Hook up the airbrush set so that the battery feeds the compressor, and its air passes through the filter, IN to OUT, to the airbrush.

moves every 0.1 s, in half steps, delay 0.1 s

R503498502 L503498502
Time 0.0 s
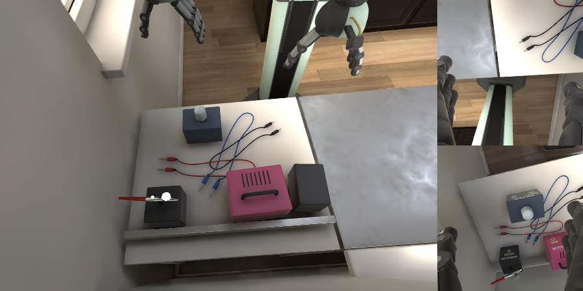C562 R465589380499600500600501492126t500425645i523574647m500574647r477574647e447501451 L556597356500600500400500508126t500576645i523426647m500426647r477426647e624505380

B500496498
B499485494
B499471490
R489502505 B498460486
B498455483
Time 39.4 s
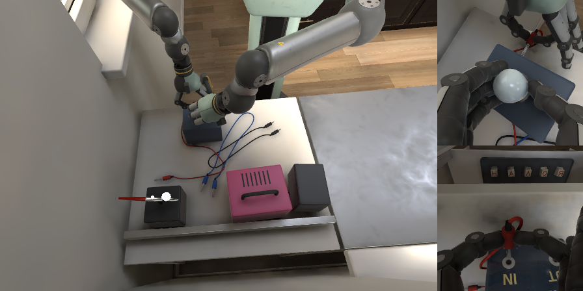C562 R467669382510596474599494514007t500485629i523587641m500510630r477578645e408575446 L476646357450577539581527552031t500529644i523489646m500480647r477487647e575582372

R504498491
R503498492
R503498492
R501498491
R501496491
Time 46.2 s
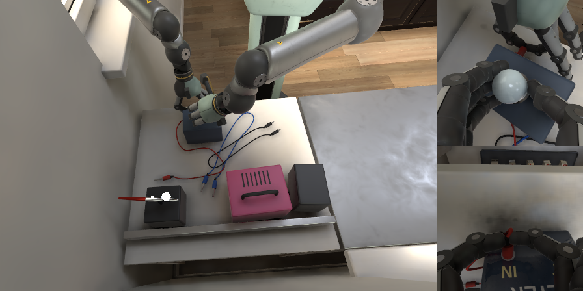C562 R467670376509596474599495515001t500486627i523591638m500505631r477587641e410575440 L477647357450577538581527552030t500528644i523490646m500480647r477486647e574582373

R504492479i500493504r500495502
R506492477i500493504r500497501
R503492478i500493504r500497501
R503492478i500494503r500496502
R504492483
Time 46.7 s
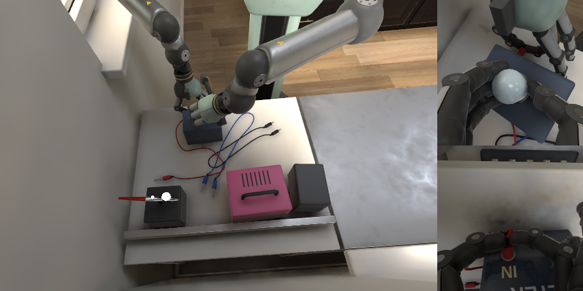C562 R467670376509596475599495515001t500486627i523581644m500505631r477582643e410575439 L477647357449577538581527552030t500527644i523490646m500480646r477486646e574582373

R503492488
R503494495
R504494498
R503494502
R504494505
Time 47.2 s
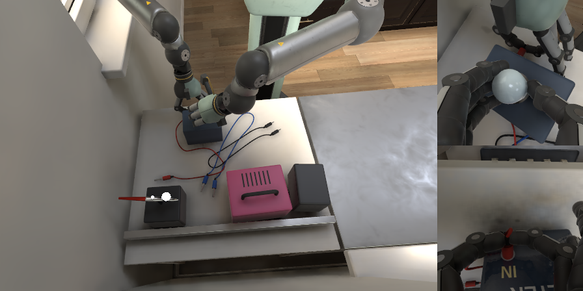C562 R467670376509596474599495515000t500486627i523578645m500504631r477578645e410575440 L477647357449577538581527553030t500527644i523490646m500480646r477486646e575583373

R503496507
R502496508t500516490m500474478r500499500
hold
hold
R502498501500500500500
Rt500517490m500473477
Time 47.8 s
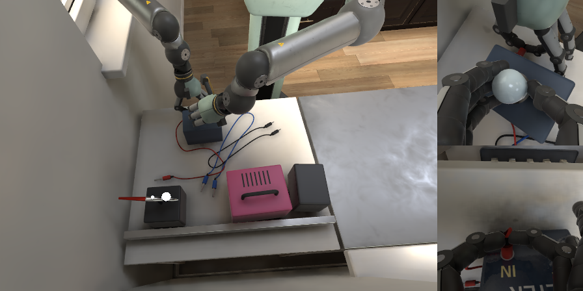C562 R467669376509596474599495515000t500486628i523578645m500504631r477577645e409575441 L477647357449577538581527553030t500527644i523490646m500480646r477486646e575583372

hold
R501498503
R502500501500500500500
hold
R502498501
hold
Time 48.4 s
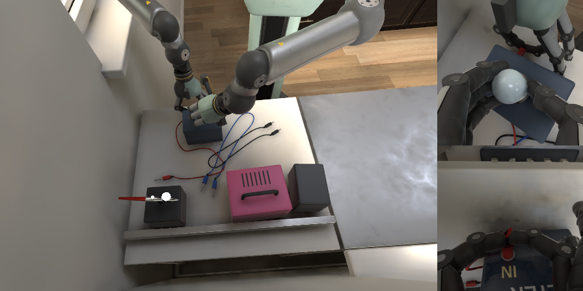C562 R467670376509596473599495514000t500487628i523578645m500504632r477577645e409576441 L477647357449577538581527553030t500527644i523490646m500480646r477486646e575583372

hold
Rt500515491i500501499m500475479r500502499 L504514505t500485496i500508497m500511498r500510497
Rt500506496i500510495m500490490r500511495 L503506507t500499500i500501500m500501500r500501500
Rt500493500i500516490m500511497r500521488 L503500507t500501500i500499500m500499500r500499500
R502498501t500488502i500518489m500520499r500516490 L503492507
Rt500486503i500516489m500521500r500511492 L501490506t500501500i500500499r500499500
R502494504m500515501r500508493 L501486506i500500499m500500499
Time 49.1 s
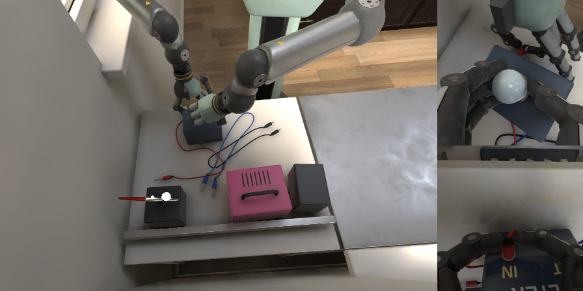C562 R467670376509596473599495514019t500480628i523595635m500516630r477595635e409576441 L477646357450578538581527552034t500529644i523487647m500477647r477485647e575582372

R501480510501498503500t500496501m500505500 L502474504t500504500i500496500m500496500r500496500
R499462516 L503458502t500510500i500488500m500490499r500489500
R500438514t500501499m500498500 L508436503t500512501i500482500m500488500r500483500
R501420510 L517420499t500513501i500479500m500488500r500481500e514446497
R501406503 L549434485t500508501i500484500e541452489
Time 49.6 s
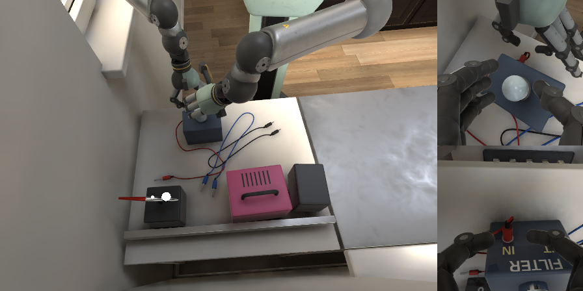C562 R466659378509596474599496516033t500474629i523602629m500525631r477602629e408573444 L477634357450577538581527552053t500539644i523475646m500468646r477472647e576577372

R503400492 L586456469t500504500e568472481
R511412462e518448473 L607482459501500503500t500501500e588484480
R517430435502498501500e531438451 L610498458t500499500r500499500e589488482
R519452414e539448435 L613504457t500498500e582492490
R518470404500496500500e543466425 L612502459500500500500t500497500
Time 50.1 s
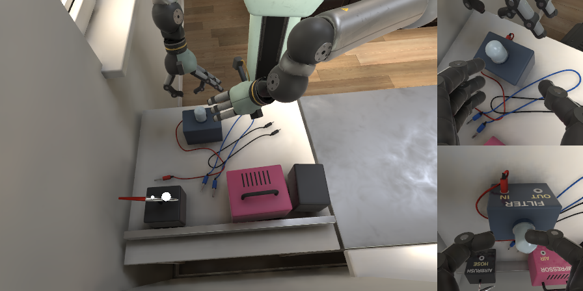C562 R469637368509596474598495517032t500474629i523603629m500524631r477602629e412561441 L501627347448577538581528552064t500544645i523462646m500462647r477462647e596569368

R521486401e548476421 L609502460t500497500
R523492400498496499500 L608504461499500502500t500497500e562482505
R523498400498496499500 L604504464e555478508
R523500400497496501500 L592500467
R522510399497496501500 L573500474
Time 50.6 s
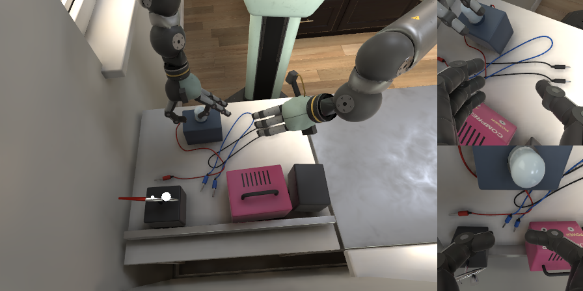C562 R474635340511596475598495520032t500474629i523603629m500524631r477602629e425554421 L530628336448577537580529552061t500541645i523462646m500462647r477462647e617566368

R521520404497496501500 L550500483500500500500
R518542416498496499500 L526502493
R515562431 L507500500
R509584458497498501500
R503596481 L499498504
